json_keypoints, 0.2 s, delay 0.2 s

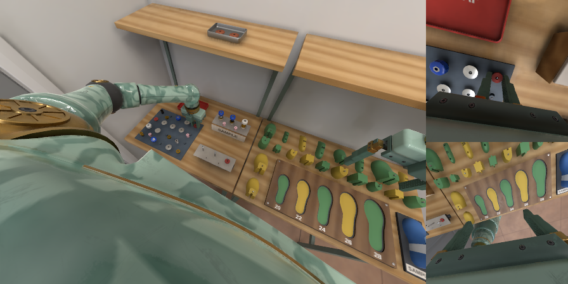R 405 -242 292, 0 0 -100, 0 -100 0, 110. L 440 368 20, 1 0 -100, 11 -99 0, 23. Base. Head 32 59. Camera 94 36 630, 43 27 -86, 54 -84 0
{"right": {"points": [405.4, -242.3, 412.3, 405.4, -177.3, 292.3, 405.2, -307.3, 292.3]}, "left": {"points": [439.7, 367.3, 140.0, 442.7, 346.3, 20.0, 438.1, 389.3, 20.1]}, "base": [0.0, 0.0, 0.000], "head": [0.566, 1.034]}

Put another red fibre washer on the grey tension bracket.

{"right": {"points": [405.3, -242.3, 412.3, 405.2, -177.3, 292.3, 405.1, -307.3, 292.3]}, "left": {"points": [428.4, 346.7, 165.7, 431.0, 330.7, 45.6, 427.4, 364.0, 45.8]}, "base": [0.1, 0.0, 0.000]}
